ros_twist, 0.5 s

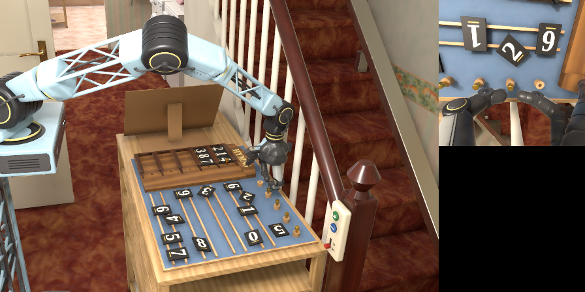R 846 -20 62, -1 5 -100, -12 99 5, 17, tips 0 -21 158, 30 124 157, 0 19 160, -30 122 160. Camera 387 -1372 936, 18 87 -46, 98 -19 3

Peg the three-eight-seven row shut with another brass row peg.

twist: {linear: {x: 0.001, y: 0.000, z: -0.034}, angular: {x: 0.00, y: 0.00, z: 0.00}}
gripper: {position: 0.017}
thumb: {thumb_x: 0.000, thumb_y: 0.000, thumb_z: 0.000}
index: {index_x: 0.000, index_y: 0.000, index_z: 0.000}
middle: {middle_x: 0.000, middle_y: 0.000, middle_z: 0.000}
ring: {ring_x: 0.000, ring_y: 0.000, ring_z: 0.000}
